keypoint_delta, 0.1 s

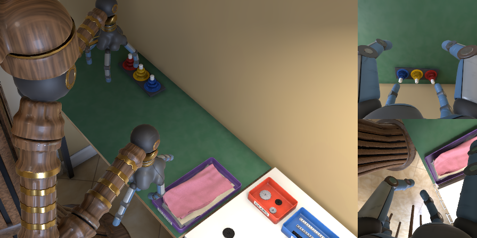R -73 1323 848, -3 100 4, 83 5 -55, 28, tips 0 -24 179, 146 0 157, 0 24 179, -146 0 158. L -236 1349 1483, 0 100 0, -100 0 8, 170, tips 0 94 179, 95 0 178, 0 -95 179, -95 0 179. Base. Camera 2297, 2 75 66, 100 -3 0

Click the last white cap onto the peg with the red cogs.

R500500500t500500500i500500500m500500500r500500500 L498498495500500498500501499t500500500i500500500m500500500r500500500 B500500500
